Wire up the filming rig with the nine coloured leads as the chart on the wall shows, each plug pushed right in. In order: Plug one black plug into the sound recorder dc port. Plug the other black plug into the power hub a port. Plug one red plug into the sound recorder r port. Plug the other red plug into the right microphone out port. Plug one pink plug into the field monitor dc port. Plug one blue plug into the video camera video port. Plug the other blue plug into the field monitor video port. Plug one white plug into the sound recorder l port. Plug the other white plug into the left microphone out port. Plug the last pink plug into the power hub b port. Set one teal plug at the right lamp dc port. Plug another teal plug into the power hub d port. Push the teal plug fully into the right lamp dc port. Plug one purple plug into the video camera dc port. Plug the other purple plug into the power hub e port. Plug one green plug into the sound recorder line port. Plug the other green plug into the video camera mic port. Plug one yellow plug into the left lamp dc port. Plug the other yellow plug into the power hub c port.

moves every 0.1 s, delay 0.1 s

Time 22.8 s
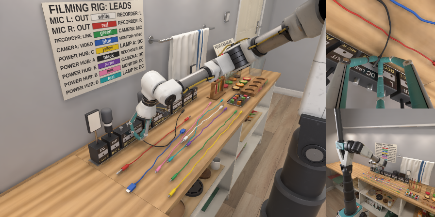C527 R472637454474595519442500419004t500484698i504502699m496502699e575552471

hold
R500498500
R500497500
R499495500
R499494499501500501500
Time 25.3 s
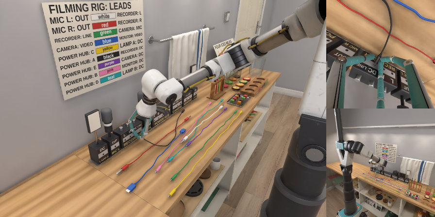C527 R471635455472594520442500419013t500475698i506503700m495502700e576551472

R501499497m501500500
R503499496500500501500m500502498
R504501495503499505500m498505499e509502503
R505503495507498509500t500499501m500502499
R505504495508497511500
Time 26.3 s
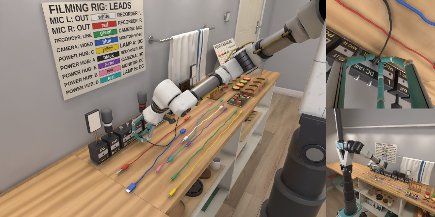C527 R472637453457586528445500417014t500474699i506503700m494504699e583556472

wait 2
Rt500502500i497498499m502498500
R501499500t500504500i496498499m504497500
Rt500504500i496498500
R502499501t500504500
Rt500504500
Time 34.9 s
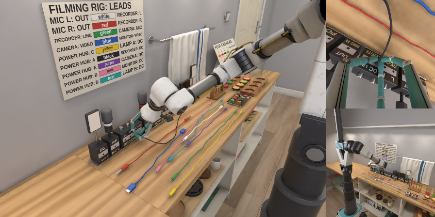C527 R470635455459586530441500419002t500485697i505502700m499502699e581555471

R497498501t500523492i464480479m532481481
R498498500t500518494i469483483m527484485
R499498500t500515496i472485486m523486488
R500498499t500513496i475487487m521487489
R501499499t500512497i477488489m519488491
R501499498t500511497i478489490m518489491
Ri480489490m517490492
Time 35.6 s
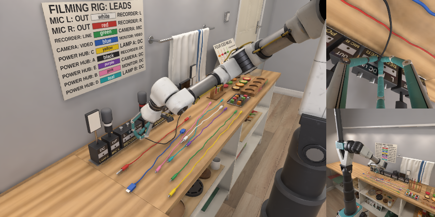C527 R471635455458586530441500419004t500484698i505502700m498502700e582556472

R501499499t500510497i481490491m516490492
Rm516491492
hold
Ri482491492m515491493
Rt500496500i500501499m497501500
hold
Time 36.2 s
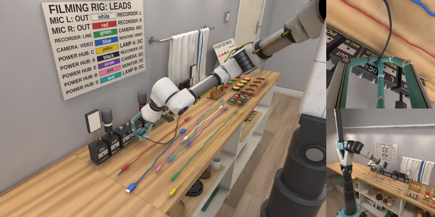C527 R471635455458586530442500419005t500483698i505502701m497502700e582556472

Ri500501499
Rt500496500
Rt500498500i499499499
hold
Rt500501500i498498498
hold
Ri498498499
hold
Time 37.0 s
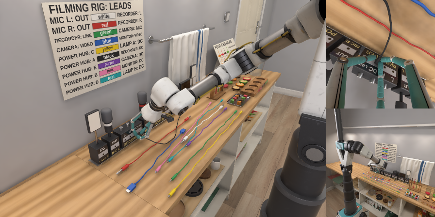C527 R471635455458586530442500419010t500479698i505503699m494503700e582556472

Ri499497500
Ri499497501
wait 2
R501496498i498498499
R502493496i499499499
R505486494i501500499e501494506
R509480492i502502499
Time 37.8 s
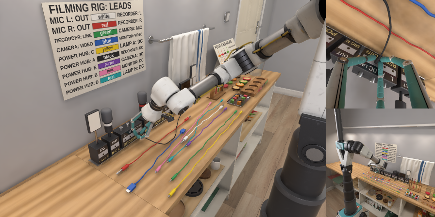C527 R471634455458586530442500419010t500479698i505503700m494503700e582556472

R516477489500501500500t500498501i500501500
R523478489499504499500
R529481497497510499500t500498501
R534486510494516498500
R537492529491522497500
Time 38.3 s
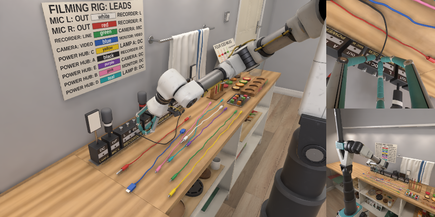C527 R481625452461587531435498424012t500477699i506503700m494503700e588554476

R539496544489526497500t500499500e534491517
R540499554488528498500e539488519
R540500558488528500500e542486518
R540500559488528501500
R541500560488528502500
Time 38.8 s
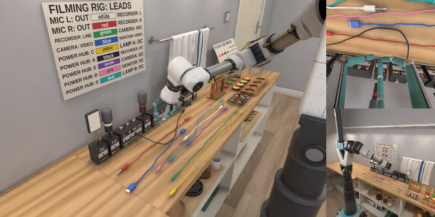C527 R498625471474592528412490453013t500476699i506503700m494503700e602550482

R541501559489528503500
R541500560489528504500
R541500559490528505500
R541501559490527506500e541479508
R535502556492525507500
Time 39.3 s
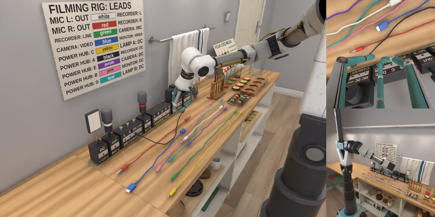C527 R519626501480596520402479503013t500476699i506503700m494503700e626541488

R527504554493522506500
R512507548495517505500
R500510542497512504500
R493510532498508503500
R493506523499505502500
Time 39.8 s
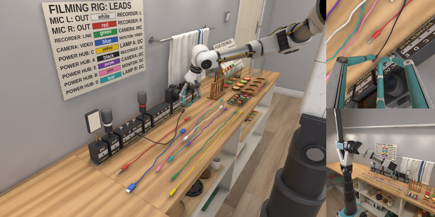C527 R526629524477596517409473532013t500476699i506503700m494503700e629539489

R496502512
hold
R500499500
hold
hold
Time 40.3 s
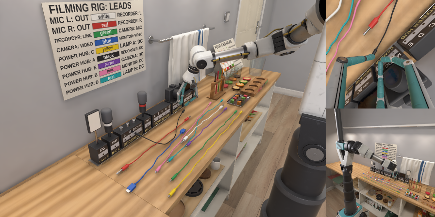C527 R525631529477596517411472536013t500476699i506503700m494503700e627540489

R500504499
R500510498
R500518498
R500521499
R500521498
R500518498
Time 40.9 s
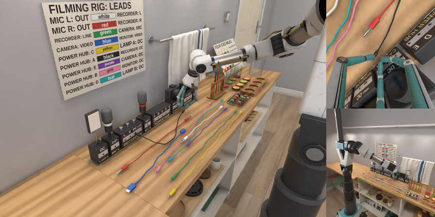C527 R524637529477596517411472535013t500476699i506503700m494503700e625543487

R501513498
R500508499
R500504499
Rt500499501
hold
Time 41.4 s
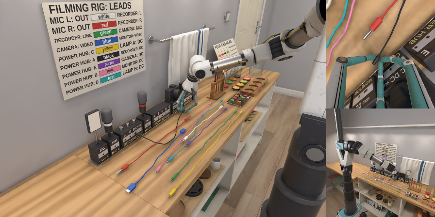C527 R525642529477596517411472535012t500477699i506503700m494503700e624545486

hold
Rt500503501i496498500m504498500
hold
Rt500504501
Rt500504500i497499499
Rt500502499i493497497m506497497
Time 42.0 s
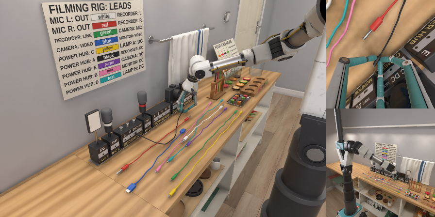C527 R525643529477596517411472535007t500482699i505502701m495502701e624545486

R500501499t500505498i488494495m512494495
R500498499
R500494498
R500491498
R500489499
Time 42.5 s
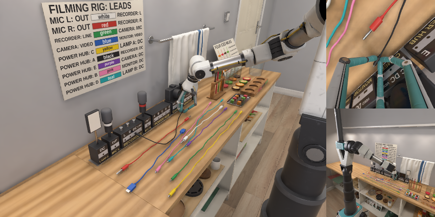C527 R524642529477596517411472535004t500483698i504501700m496501700e624545486

R500491499t500503499
Rt500503500i487496495m513497495
Rt500497502i498503500m502503500
Rt500499503
Rt500501502
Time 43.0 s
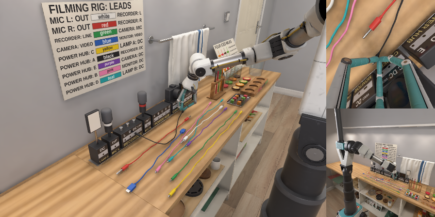C527 R524640529477596517411472535003t500486699i505500700m495499700e625544487

Rt500504500
Rt500506500
Rt500506500
R500498498t500505500
Rt500506500i497499499
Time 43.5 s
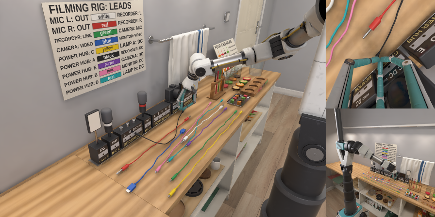C527 R524640529477596517411472535000t500491700i505502701m495502701e625544487

Rt500507497i489494495m511495495
Rt500513494i482490491m518490491
Rt500517492i477487488m523487488
Rt500517493i477487488m523487488
R502498498
R504498497
R508498496
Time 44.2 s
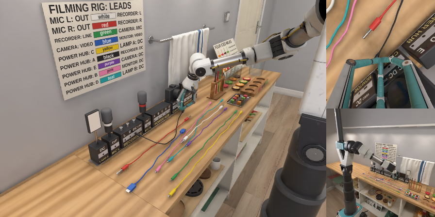C527 R525640528477596517411472535000t500495699i504502700m496502700e625544487

R512499494
R516499493
R517499492e517492501
R515500493e514492501
R513503493
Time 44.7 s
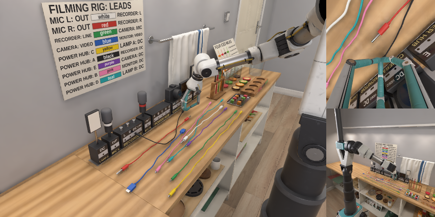C527 R531640526476596517411472535000t500495699i504502700m496502700e630542487

R509506495
R505507497
R502505498
R500503498
hold
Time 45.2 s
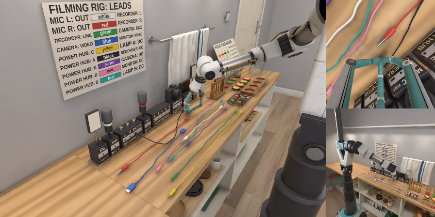C527 R533643525476596517411472535000t500495699i504502700m496502700e633542487

hold
hold
Rt500495500i502501500m498501500
Rt500496499
Rt500496499
Rt500494500
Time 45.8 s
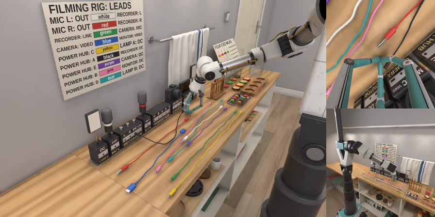C527 R533643525477596517411472535002t500491698i506503700m494503700e633542487

Rt500493501
Rt500492501
Rt500492501
Rt500493501
Rt500492501
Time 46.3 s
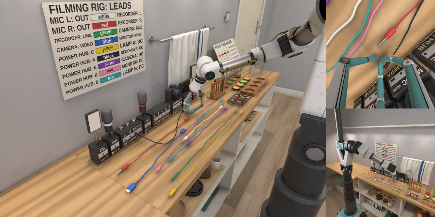C527 R533643525476596517411472535009t500481699i506503700m494503700e633542487

Rt500492501
Rt500491501
Rt500490501
Rt500489502
R502500499t500488502
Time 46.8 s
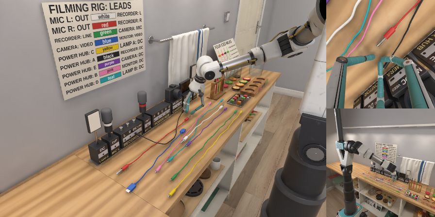C527 R533642525476596517411472535013t500475699i506503700m494503700e633542487

R502496498
R502491499499500499500t500490502
R499483500495500493500t500494501
R496476502491500487500t500503500
R494474502488499483500t500508499
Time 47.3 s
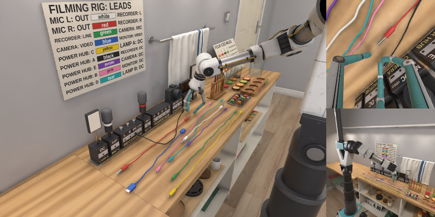C527 R534639525481597514410477536020t500465701i506503700m494503700e632541487

R495478501488499482500
R497486499491499487500t500504499
R498492498
hold
hold
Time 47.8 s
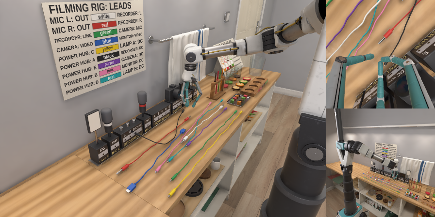C527 R533632525500600500407500537015t500473700i506503700m494503700e616539490

hold
R500492494
R499486488
R495480479500497500500
R489481472500494500500
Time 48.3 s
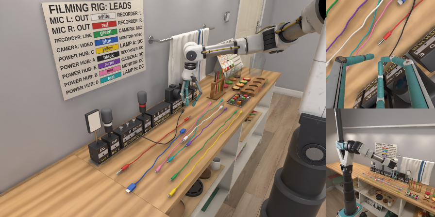C527 R533629522500600500407500536015t500473700i506503700m494503700e618538490

R477493472500492500500
R469508475500492500500
R470516482500494500500
R477515489
R488508496
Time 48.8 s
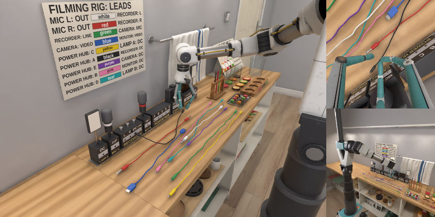C527 R522630513500600500404500527014t500473700i506503700m494500700e611541489

R495505499
hold
hold
hold
Rt500505501m498501500
Rt500503502m497502500
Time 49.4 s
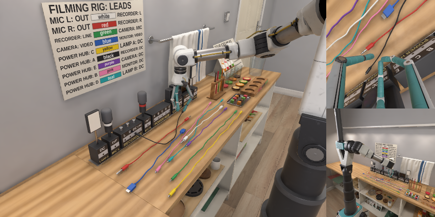C527 R520632512500600501403500526014t500473700i507504700m496503699e607543487

Rt500503502m496502500
Rt500505500m495502500
Rt500507499m494501500
Rt500508499m493500501
Rt500507499m493499502
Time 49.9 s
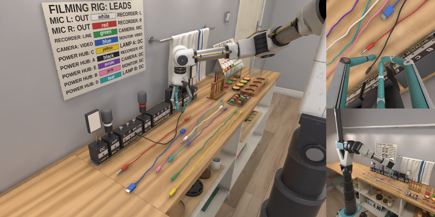C527 R519632512500600501403500526009t500482701i507504700m494504699e607543487

Rt500506499i499500499m495497502
Rt500507499m497495501
Rt500506500m500494501
Rt500504500m501494500
Rm502495499
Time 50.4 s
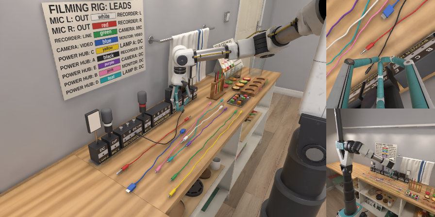C527 R519632512500600501403500525002t500492700i506503699m493502701e607543487

Rm503497497
R503500500m500500498
R503505501m499503499
R503511501m498504499
R504519502m498504499e497504498
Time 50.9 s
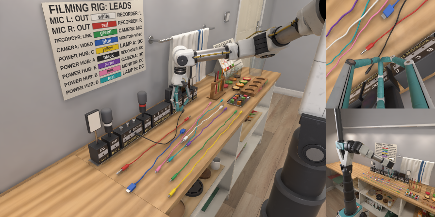C527 R519633512500600501403500526002t500493700i507504700m496505699e607543487

R504525503m496501500
R505525504m494496501
R505521503m494494502
R505513500
R504507496m496497501
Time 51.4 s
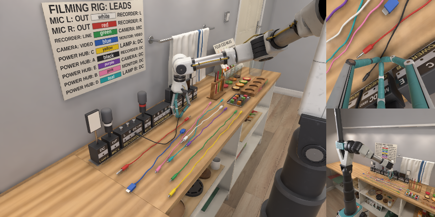C527 R520643512501600501403501525002t500493700i506504699m493505700e605546485

R503502487m496497501
R502500478m496497501
R501500471m497497501
R501501468m498497501
R501501467m498497501
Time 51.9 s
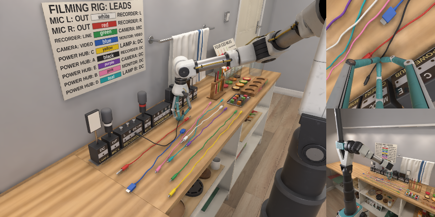C527 R520643504500600501404500526006t500493700i506504699m486501701e608548485

R501501466m497497501
R501502466m497497501
R501502466m498497501
R501502466m498497501
R501502468m499497501
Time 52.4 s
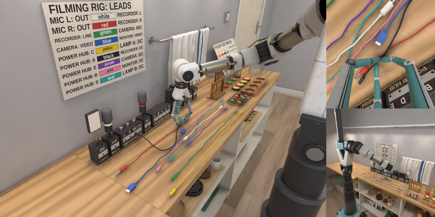C527 R520643490500600501404499526011t500493700i506504699m479496702e609550483

R501498475m499498500
R501493483
R501482491m500498500e503491506
R501472497
R501470499
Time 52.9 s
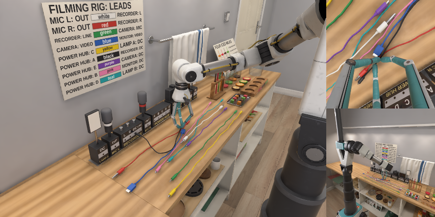C527 R520638483500600501404500526013t500493700i506504699m476493703e610549484

R501477498
R500486499
R500493499
hold
hold
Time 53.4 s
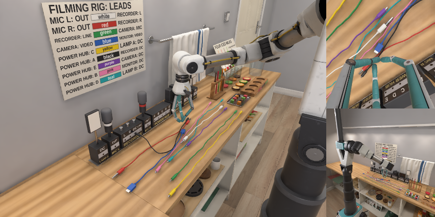C527 R520632483500600500404500526013t500493700i506504699m476493703e611547486

hold
R502492503
R504485509
R508479521500503500500
R512481531500505500500
R515494539500507500500
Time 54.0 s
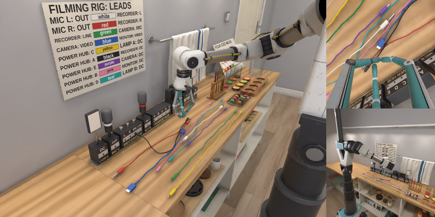C527 R522626490500600500404500529013t500493700i506504699m476493703e614543488

R516509542500508500500
R514517535
R510516524
R505509512501501500500
hold
